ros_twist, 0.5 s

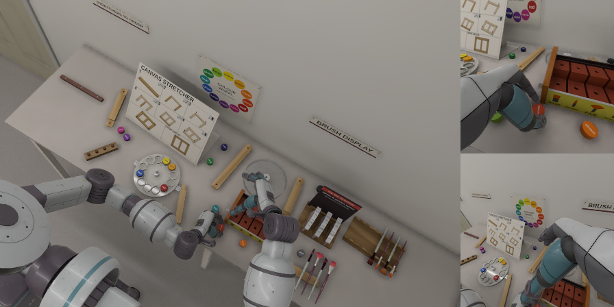R 545 -422 430, -10 57 -82, 98 18 0, 119, tips 21 -14 152, 30 130 154, 6 130 154. L 507 -394 30, 30 -49 -82, -85 -52 0, 22, tips 21 -28 154, 22 -87 155, 9 -54 93. Base. Camera 94 -495 1682, 41 13 -90, 50 -86 10

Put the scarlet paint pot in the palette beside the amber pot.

right_twist: {linear: {x: 0.000, y: 0.000, z: 0.000}, angular: {x: 0.00, y: 0.00, z: 0.00}}
right_gripper: {position: 0.119}
right_thumb: {thumb_x: 0.000, thumb_y: 0.000, thumb_z: 0.000}
right_index: {index_x: 0.000, index_y: 0.000, index_z: 0.000}
right_middle: {middle_x: 0.000, middle_y: 0.000, middle_z: 0.000}
left_twist: {linear: {x: 0.002, y: -0.002, z: -0.011}, angular: {x: 0.00, y: 0.00, z: 0.00}}
left_gripper: {position: 0.000}
left_thumb: {thumb_x: 0.000, thumb_y: -0.015, thumb_z: -0.003}
left_index: {index_x: 0.002, index_y: 0.021, index_z: -0.003}
left_middle: {middle_x: 0.000, middle_y: 0.000, middle_z: -0.005}
cmd_vel: {linear: {x: 0.000, y: 0.000}, angular: {z: 0.000}}
